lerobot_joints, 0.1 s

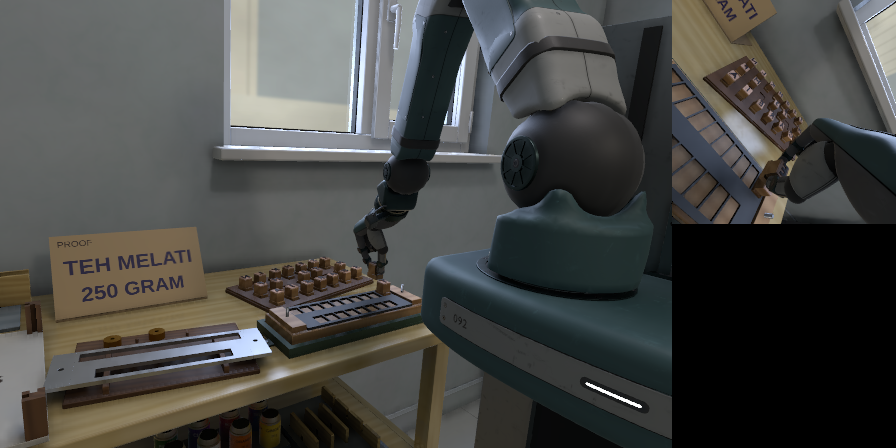R joints 110 30 129 -18 -25, -102 -455 103, -26 0 -96, 0 -100 0, 8, tips 16 30 124, 16 62 125, 7 45 63. Torso joints 626. Base. Camera 467 217 365, -56 -81 -20, -83 56 5
{"j1.pos": 109.5, "j2.pos": 29.7, "j3.pos": 129.2, "j4.pos": -18.3, "j5.pos": -24.5, "grip.pos": 9, "thumb_x.pos": 16.0, "thumb_y.pos": 30.2, "thumb_z.pos": 124.1, "index_x.pos": 15.9, "index_y.pos": 62.3, "index_z.pos": 125.4, "middle_x.pos": 6.7, "middle_y.pos": 45.2, "middle_z.pos": 62.7, "t1.pos": 626.3, "forward.pos": 0.0, "left.pos": 0.0, "turn_left.pos": 0.0}

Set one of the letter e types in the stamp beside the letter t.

{"j1.pos": 109.5, "j2.pos": 29.7, "j3.pos": 129.1, "j4.pos": -18.1, "j5.pos": -24.6, "grip.pos": 0, "thumb_x.pos": 17.3, "thumb_y.pos": 40.1, "thumb_z.pos": 121.2, "index_x.pos": 16.8, "index_y.pos": 52.4, "index_z.pos": 122.2, "middle_x.pos": 6.7, "middle_y.pos": 45.5, "middle_z.pos": 62.8, "t1.pos": 626.3, "forward.pos": 0.0, "left.pos": 0.0, "turn_left.pos": 0.0}
